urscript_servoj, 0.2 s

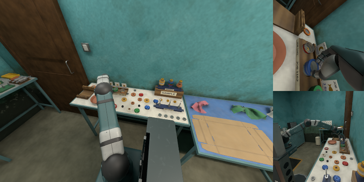R joints 61 56 58 23 -20, 433 -680 869, -12 -22 -97, 70 -71 8, 30, tips 15 22 124, 21 67 125, 4 68 125. Torso joints 534. Base. Head -79 39. Camera -44 89 1497, 14 -76 -63, -98 -19 0
servoj([1.0726, 0.9803, 1.0086, 0.3983, -0.3497])
rq_move(175)
set_thumb([0.015, 0.022, 0.124])
set_index([0.021, 0.067, 0.125])
set_middle([0.004, 0.068, 0.125])
set_torso([0.534])
set_base([0.000, 0.000, 0.0000])
set_head([-1.3846, 0.6854])

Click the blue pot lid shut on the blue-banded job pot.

servoj([1.0722, 0.9830, 1.0048, 0.3993, -0.3494])
rq_move(213)
set_thumb([0.016, 0.034, 0.121])
set_index([0.020, 0.061, 0.123])
set_middle([0.004, 0.065, 0.124])
set_base([0.000, 0.000, 0.0001])
set_head([-1.3835, 0.6855])
